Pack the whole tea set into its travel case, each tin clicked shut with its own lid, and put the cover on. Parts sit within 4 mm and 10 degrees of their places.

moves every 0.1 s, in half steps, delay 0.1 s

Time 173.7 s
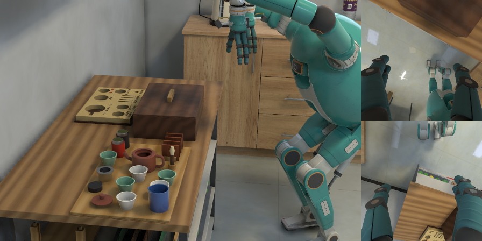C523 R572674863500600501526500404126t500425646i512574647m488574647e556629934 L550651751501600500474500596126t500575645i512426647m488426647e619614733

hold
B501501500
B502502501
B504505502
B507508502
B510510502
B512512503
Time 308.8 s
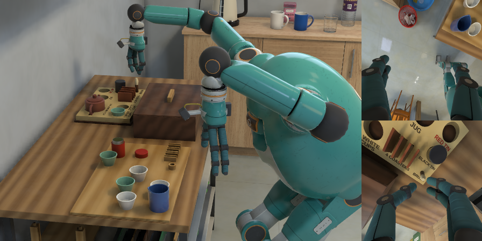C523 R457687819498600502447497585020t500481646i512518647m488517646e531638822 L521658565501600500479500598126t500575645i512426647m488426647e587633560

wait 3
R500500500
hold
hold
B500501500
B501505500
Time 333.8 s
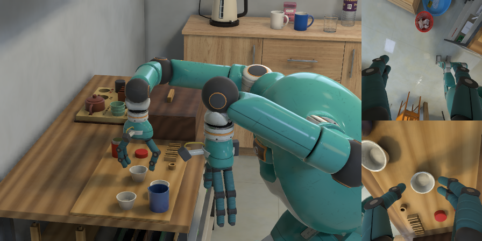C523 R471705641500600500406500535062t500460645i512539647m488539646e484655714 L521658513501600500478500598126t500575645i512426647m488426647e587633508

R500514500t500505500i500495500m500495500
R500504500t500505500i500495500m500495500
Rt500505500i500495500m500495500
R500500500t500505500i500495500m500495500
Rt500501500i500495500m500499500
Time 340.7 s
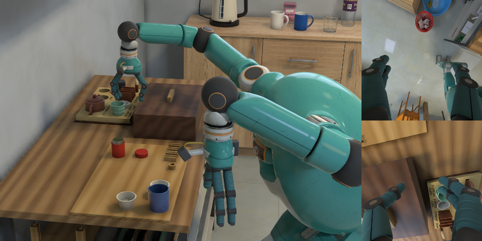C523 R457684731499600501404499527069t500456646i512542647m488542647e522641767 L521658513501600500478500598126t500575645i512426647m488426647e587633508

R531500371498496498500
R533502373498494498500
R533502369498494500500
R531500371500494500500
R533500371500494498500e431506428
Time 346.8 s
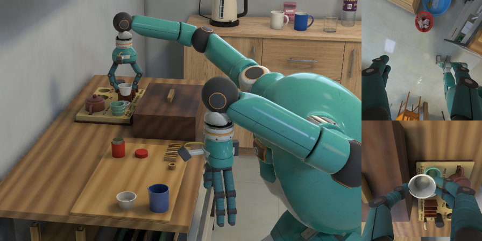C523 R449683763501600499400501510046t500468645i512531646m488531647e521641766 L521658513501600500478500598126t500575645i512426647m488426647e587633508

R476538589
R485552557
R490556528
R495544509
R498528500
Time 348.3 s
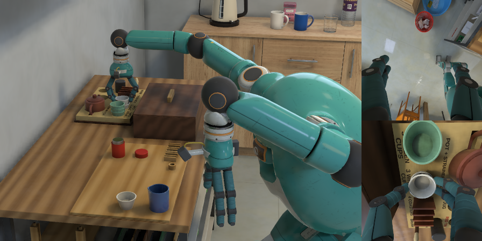C523 R445703777501600499400501510046t500468645i512531646m488531647e518646765 L521658513501600500478500598126t500575645i512426647m488426647e587633508

R500508500
hold
R500502500
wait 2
R500500500t500505499i500496500m500496500
Rt500501500i500500501m500500501
Rt500499500i500501500m500501500
R500498500t500497500i500502500m500502500
R500496500t500496500i500504499m500504499
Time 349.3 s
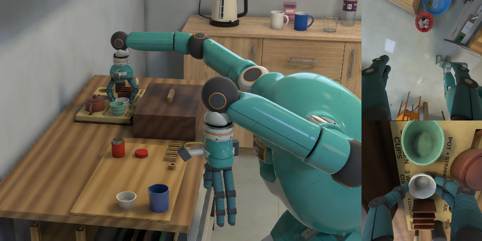C523 R445704777500600499400500510049t500467646i512533647m488532647e519647765 L521658513501600500478500598126t500575645i512426647m488426647e587633508

R498492500t500492500i500508500m500508500
R500478500t500491500i500509500m500509500
R501464496500498500500
R503448479500496500500
R505440455500494500500t500499500
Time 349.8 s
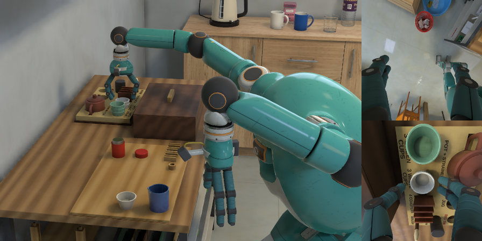C523 R445698776500600499400500509068t500457646i512542647m488541647e518646765 L521658513501600500478500598126t500575645i512426647m488426647e587633508

R509450419500492500500
R510464393500492500500
R512478378500490500500
R513488372500490500500e493492493
R513494372500490500500e482494487
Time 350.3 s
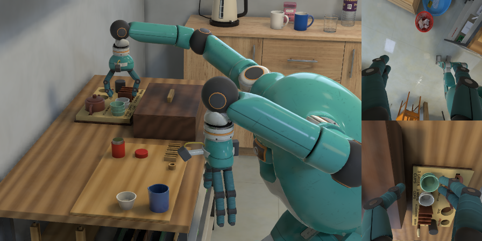C523 R449687746500600500400500500069t500456646i512543647m488542647e520642765 L521658513501600500478500598126t500575645i512426647m488426647e587633508

R513498372498490498500
R513502372498490498500
R513502372498490500500
R513500374500488500500
R513500372500488500500e447502452
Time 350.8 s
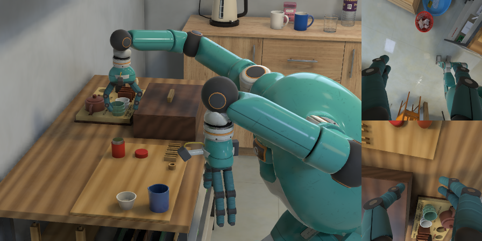C523 R452687715500600500400500491069t500456646i512543647m488542647e512643760 L521658513501600500478500598126t500575645i512426647m488426647e587633508

R513500374498490500500
R513498374498490500500
R513500372500490498500
R513502372500490498500
R515502370498490500500
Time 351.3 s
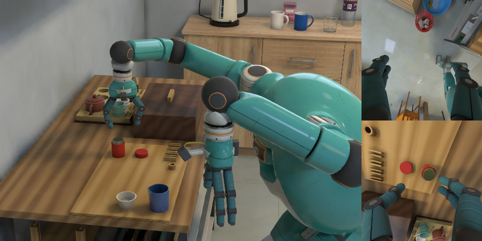C523 R457687676500600501402501480069t500456646i512543647m488542647e494645738 L521658513501600500478500598126t500575645i512426647m488426647e587633508

R515500372498490500500e456496406
R513500374500490500500
R514500376500490500500
R515502374498490500500
R515502374498490500500
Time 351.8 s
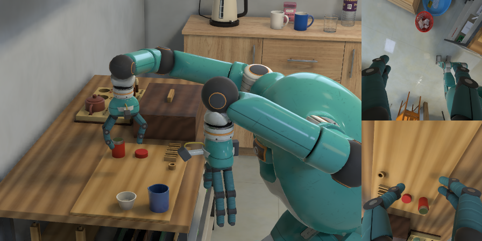C523 R461687645501600501404501471069t500456646i512543647m488542647e485645716 L521658513501600500478500598126t500575645i512426647m488426647e587633508

R513508374500488502500e493496384
R514512376500490502500e503494386
R513520384498490500500
R511530399498492500500
R508538426498492502500
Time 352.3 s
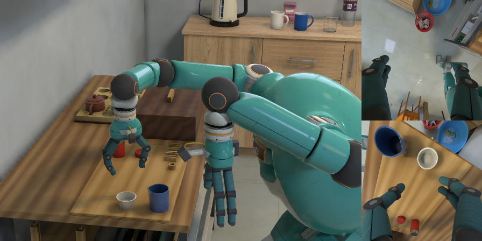C523 R465692608500600501408501461069t500456646i512543647m488542647e486646679 L521658513501600500478500598126t500575645i512426647m488426647e587633508

R506544450500494502500
R502538475500496500500
R501526492
R500514500
hold
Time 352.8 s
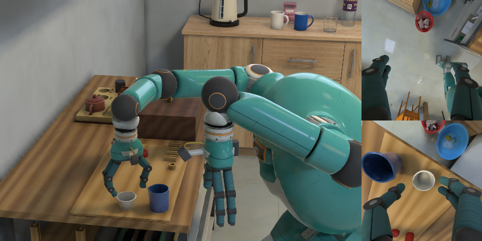C523 R466700601500600501409500458069t500456646i512543647m488542647e487650672 L521658513501600500478500598126t500575645i512426647m488426647e587633508

hold
hold
R496516501t500505500i500495500m500495500
R492532499498500500500
R494532499t500505500i500495500m500495500
R498522500t500505500i500495500m500495500
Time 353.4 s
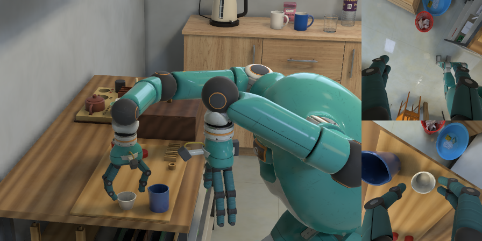C523 R465704601500600500409500458063t500460646i512540647m488539647e487653673 L521658513501600500478500598126t500575645i512426647m488426647e587633508

R500514500t500505500i500495500m500495500
Rt500505500i500495500m500495500
Rt500505500i500495500m500495500
Rt500505500i500495500m500494500
Rt500501500i500495500m500494500
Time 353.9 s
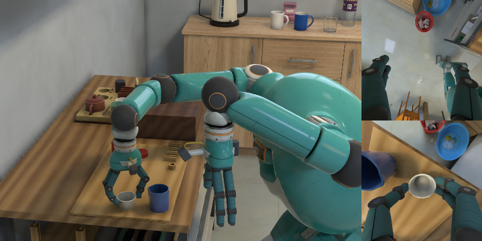C523 R465707601500600500409500458049t500467646i512533647m488532647e486655673 L521658513501600500478500598126t500575645i512426647m488426647e587633508

Rt500503499i500498499m500498499
Rt500507498i500496499m500496498
R500496500t500512497i500494498m500494498
R500482502i500493499m500493499
R499464506t500510498m500492499
R497446521e497468519
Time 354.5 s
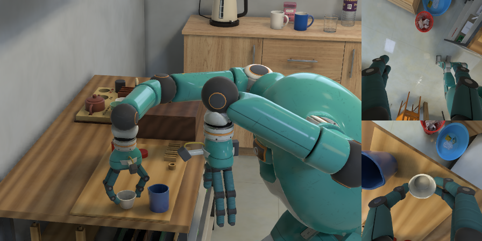C523 R465706602500600500409500458046t500469645i512531646m488531646e486654673 L521658513501600500478500598126t500575645i512426647m488426647e587633508

R495434543i500492499e492460540
R492436576e486466573
R489446605e484474600 Le500500500
R486462622e491486613
R485472626e497492616
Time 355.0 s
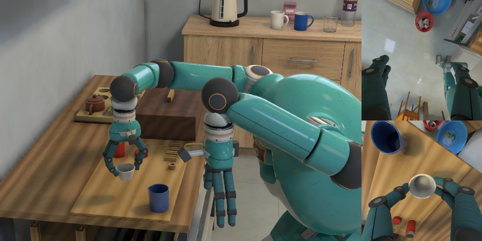C523 R463689621499600499409499458045t500469645i512531647m488531647e483644695 L521657513500600500478500598126t500575645i512426647m488426647e587633508

R487492626e505504615
R487494626e515500613
R487498626e524498609
R485498630
R487500628
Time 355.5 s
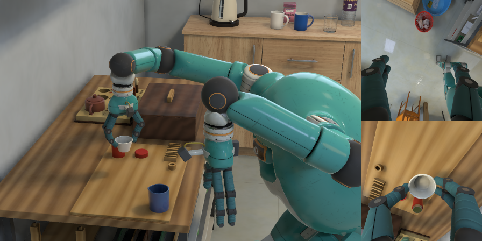C523 R459687653499600499409499458045t500469645i512531647m488531647e486645721 L521658513501600500478500598126t500575645i512426647m488426647e587633508

R487498628
R487500626
R487500628e554494580
R487500628e557488572
R487500628e557488563
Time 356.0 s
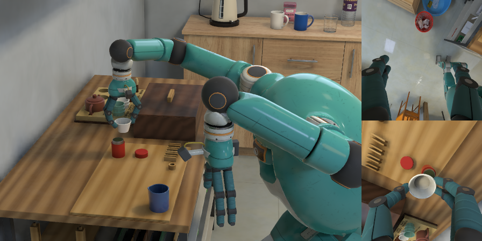C523 R455687688500600499409500458045t500469645i512531647m488531647e499645746 L521658513501600500478500598126t500575645i512426647m488426647e587633508

R487502626
R485500626
R485500630
R487500630
R489500628
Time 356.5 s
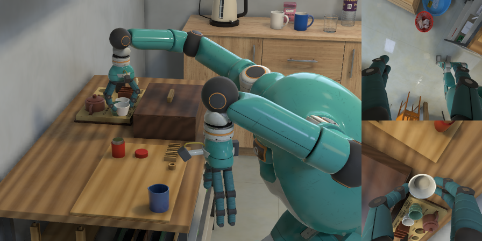C523 R451687723500600499409500458045t500469645i512531647m488531647e514643761 L521658513501600500478500598126t500575645i512426647m488426647e587633508

R489500626
R487500626
R487502626
R488502620
R489506605
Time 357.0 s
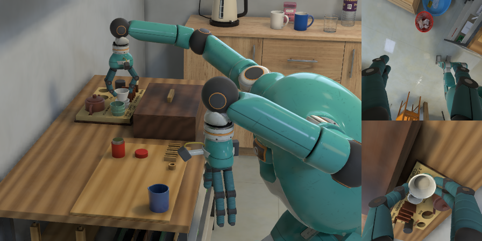C523 R447687762500600499409499459045t500469645i512531647m488531647e520643765 L521658513501600500478500598126t500575645i512426647m488426647e587633508

R493516578e489504494
R494528550e491500495
R496528523e496502499
R499524506e503506504
R500514498502500500500
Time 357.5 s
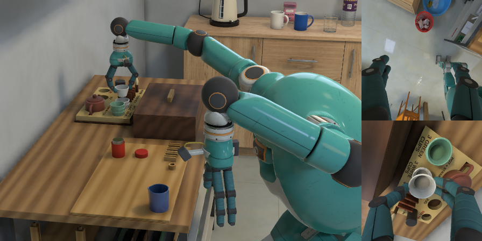C523 R445692777500600499409500458045t500469645i512531647m488531647e518644764 L521658513501600500478500598126t500575645i512426647m488426647e587633508

hold
R500500498
hold
R500500500
R500506500
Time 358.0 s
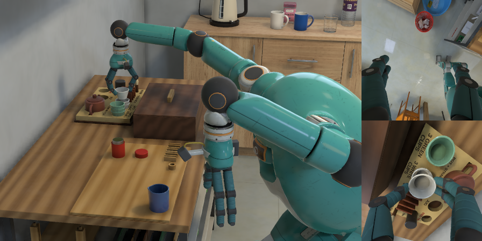C523 R445694777500600500409500458045t500469645i512531647m488531647e518644765 L521658513501600500478500598126t500575645i512426647m488426647e587633508

R500514498
R500520498
R500522500
R500522502
R500520500
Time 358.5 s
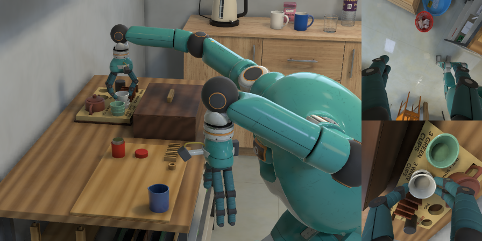C523 R445698777500600500409500458045t500469645i512531647m488531647e518645765 L521658513501600500478500598126t500575645i512426647m488426647e587633508

R500514498
R500510500
hold
hold
hold
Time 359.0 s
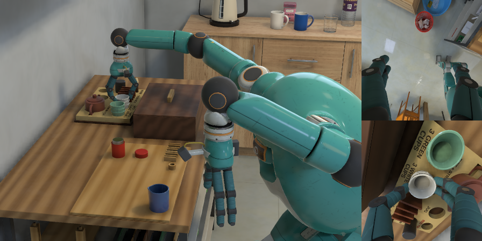C523 R445701777500600500409500458046t500468645i512531647m488531647e519646765 L521658513501600500478500598126t500575645i512426647m488426647e587633508

Rt500504499i500496499m500496499
R500498500t500501500i500499500m500499500
Rt500499500i500502500m500502500
R500498500t500498500i500503500m500503500
R500496500t500496500i500504500m500504500
R500492500t500492500i500508500m500508500
R500478500t500489500i500510500m500511500
R501464496
R508456474i500505500m500505500
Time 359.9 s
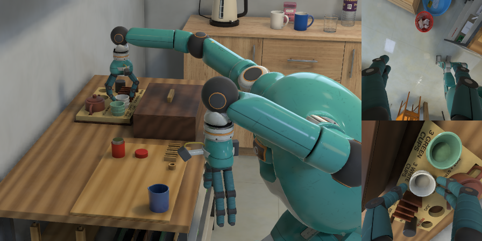C523 R445697777500600500409500458066t500458645i512541647m488541647e518645765 L521658513501600500478500598126t500575645i512426647m488426647e587633508

R513452447
R520460414
R524476389
R528488378
R530494373
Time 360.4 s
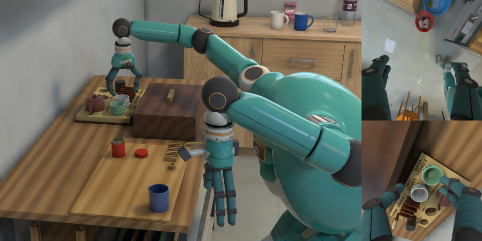C523 R450688756500600501409500458072t500455645i512544647m488544647e523641767 L521658513501600500478500598126t500575645i512426647m488426647e587633508

R530498373498500500500
R528500376e482500489
R529500371e473498482
R530500373
R530500373
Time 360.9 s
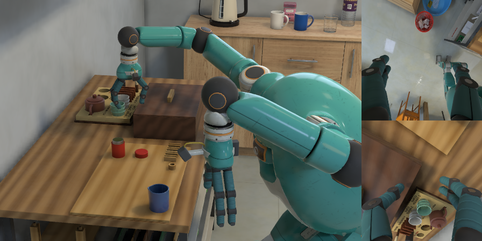C523 R458687725499600500409500458072t500455645i512544647m488544647e520641765 L521658513501600500478500598126t500575645i512426647m488426647e587633508

R528500374
R528500374
R530500375
R530500375e438504433
R530502373e438498421
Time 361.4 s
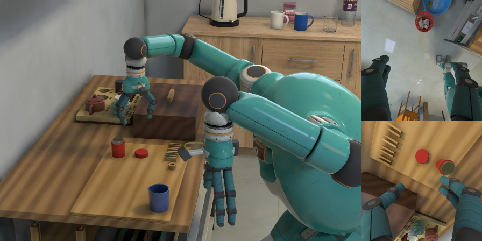C523 R467687687500600501409500458072t500455645i512544647m488544647e501644748 L521658513501600500478500598126t500575645i512426647m488426647e587633508

R528500376
R530500375
R530500375
R530500375
R530502373e469494388
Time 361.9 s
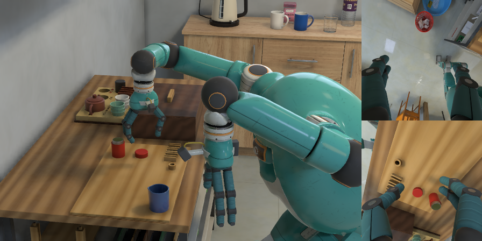C523 R475687656500600501409500458072t500455645i512544647m488544647e488644727 L521658513501600500478500598126t500575645i512426647m488426647e587633508

R530502375
R530500375
R529502380
R528506386
R527512394
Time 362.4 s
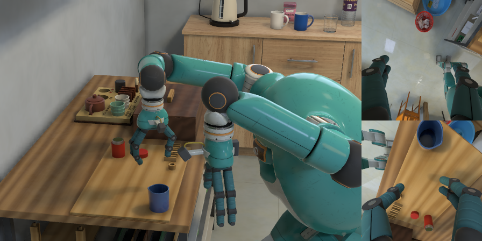C523 R483688621500600501409500458072t500455645i512544647m488544647e484643694 L521658513501600500478500598126t500575645i512426647m488426647e587633508

R522518413e515502422
R514520439e513502445
R508522464e507506470
R504520485
R500512498
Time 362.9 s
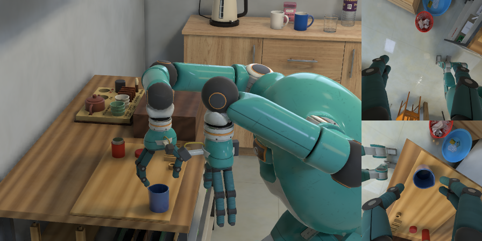C523 R489692601500600501409500458072t500455645i512544647m488544647e487644674 L521658513501600500478500598126t500575645i512426647m488426647e587633508

hold
hold
R500500500
R500504500t500505501i500496500m500496500
R498520500i500495500m500495500
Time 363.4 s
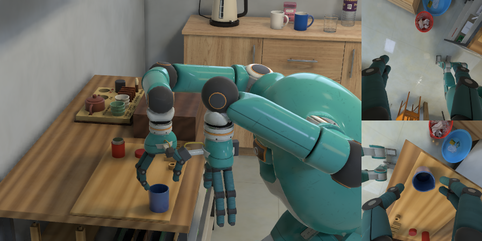C523 R489694600500600500409500458072t500455645i512544647m488544647e487645674 L521658513501600500478500598126t500575645i512426647m488426647e587633508

R494538499t500505500i500495500m500495500
R494540499t500505500i500495500m500495500
R498530498t500505500i500495500m500495500
R500514500t500505500i500495500m500495500
Rt500505500i500495500m500495500
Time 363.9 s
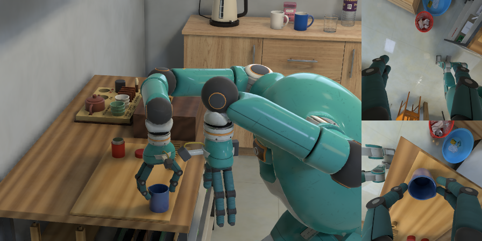C523 R488702600500600500409500458057t500463646i512537647m488537647e486650674 L521658513501600500478500598126t500575645i512426647m488426647e587633508

Rt500505500i500495500m500495500
R500500500t500505500i500495500m500495500
Rt500501500i500499500m500499500
Rt500506498i500496499m500496499
Rt500511497i500492498m500492498
Rt500515497i500490498m500489498
R500492500i500490498
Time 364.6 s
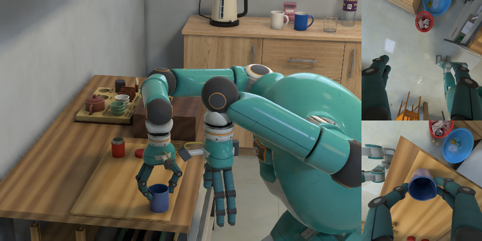C523 R488702600500600500409500458049t500467645i512532647m488533647e486650674 L521658513501600500478500598126t500575645i512426647m488426647e587633508

R500484500t500514497i500489498m500489498
R500476500
R500472500
R500476500
R500484500
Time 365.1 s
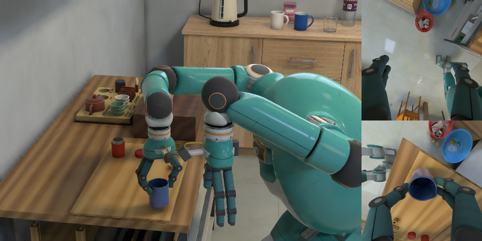C523 R488697600500600500409500458048t500468645i512532647m488533647e487648674 L521658513501600500478500598126t500575645i512426647m488426647e587633508

hold
R500498500
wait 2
B500499500
B498496502
B496492505
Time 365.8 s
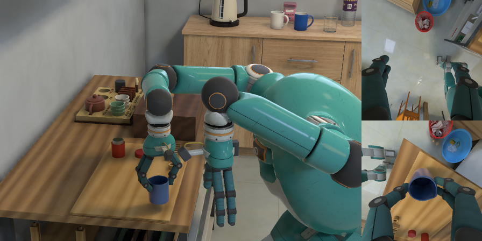C523 R488696600500600500409500458048t500468645i512532647m488533647e487647674 L521658513501600500478500598126t500575645i512426647m488426647e587633508

B495487507
B493483508
B492480510
B490477513
B489473515
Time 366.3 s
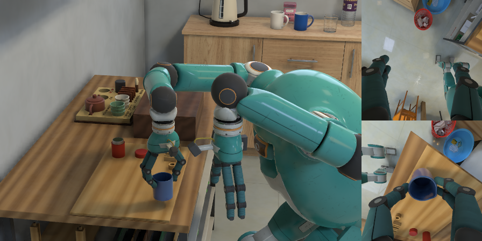C523 R491696607500600500411500455048t500468645i512532647m488533647e488647681 L528658521501600500475500597126t500575645i512426647m488426647e594633518

B488470516
B487468517
B486466518
B485464519
B485463520
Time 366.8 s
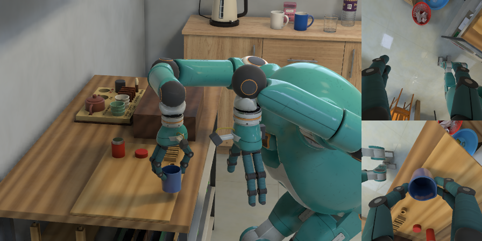C523 R497696617500600500414500450048t500468645i512532647m488533647e489647690 L538658534501600500469500595126t500575645i512426647m488426647e603633533

B485463520
B484462520
B485463519
B485464519
B486465519
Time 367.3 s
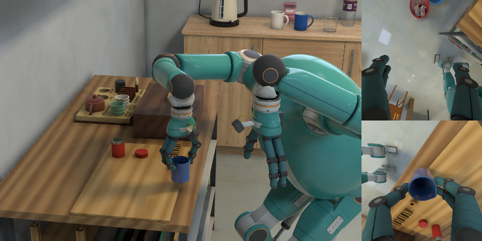C523 R503696633500600500418500443048t500468645i512532647m488533647e489647706 L552658554501600500461500592126t500575645i512426647m488426647e617633560

R500500500500500498500 B486466518
B487468517
B488471516
B489474514
B491478512
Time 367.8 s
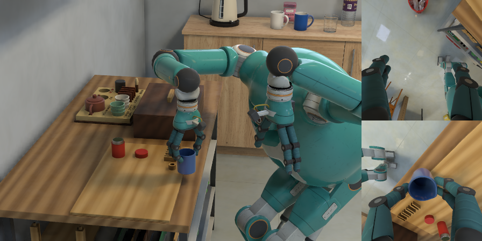C523 R507696645500600500422500438048t500468645i512532647m488533647e489647715 L560658568501600500456500590126t500575645i512426647m488426647e625633577

B492481510
R500500498 B494485508
B495489506
B497493504
hold
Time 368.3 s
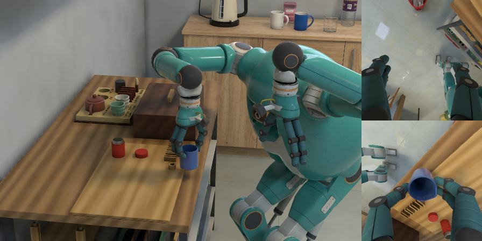C523 R509696651501600500424500435048t500468645i512532647m488533647e488647721 L564658576501600500453500588126t500575645i512426647m488426647e629633588

hold
hold
hold
hold
R498484502
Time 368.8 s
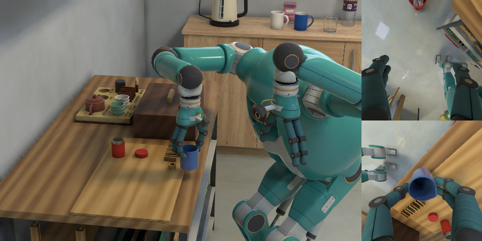C523 R509696651500600500424500435048t500468645i512532647m488533647e488647722 L564658576501600500453500588126t500575645i512426647m488426647e629633589

R495466507
R488446522
R477436542
R461442569e473464567
R448450590e469454592
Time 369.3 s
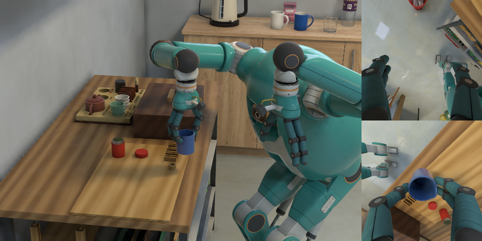C523 R505684658500600500424500435048t500468645i512532647m488533647e486642726 L564658576501600500453500588126t500575645i512426647m488426647e629633589

R442464603e467470607
R441476607e470492610
R437488610e476502611
R437492610e484504612
R437498610e492508613
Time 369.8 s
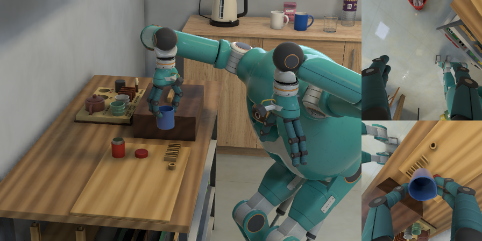C523 R488676686500600499424500435048t500468645i512532647m488533647e478636755 L564658576501600500453500588126t500575645i512426647m488426647e629633589

R437500610e502506609
R439500608
R439500608
R437498610
R437498610
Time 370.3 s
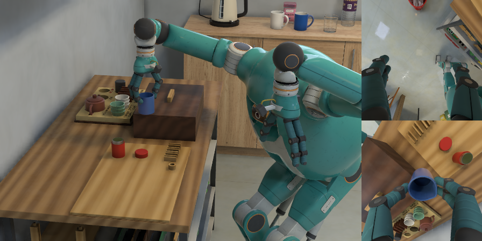C523 R469676720501600500424500435048t500468645i512532647m488533647e480639790 L564658576501600500453500588126t500575645i512426647m488426647e629633589

R439500610
R439500608
R437500610e537496565
R437500610e538492557
R439500610
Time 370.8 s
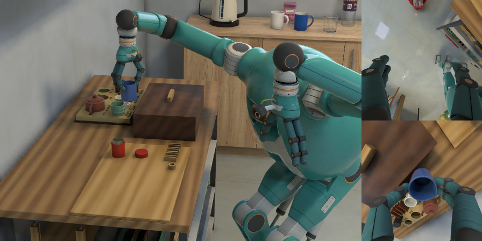C523 R452676750501600499424500435048t500468645i512532647m488533647e490639810 L564658576501600500453500588126t500575645i512426647m488426647e629633589

R439500610
R439500610
R441500607
R439500610
R439500610
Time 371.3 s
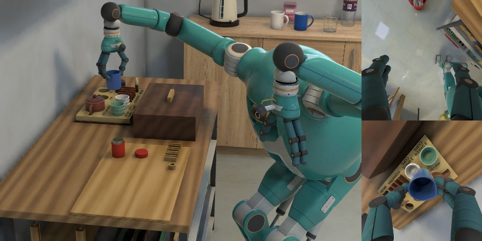C523 R437676777501600499424500435048t500468645i512532647m488533647e495639817 L564658576501600500453500588126t500575645i512426647m488426647e629633589

R439504608
R442512603
R456536576
R471560545
R485570521e503510508
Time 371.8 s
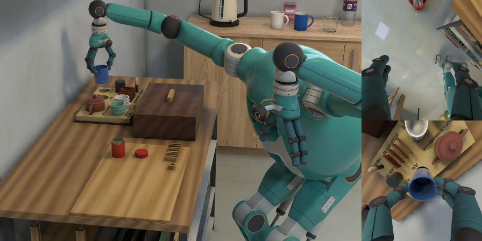C523 R422682802501600499424500435048t500468645i512532647m488533647e493642815 L564658576501600500453500588126t500575645i512426647m488426647e629633589

R495564505
R500546500
R502528498
R500512498
R500504498
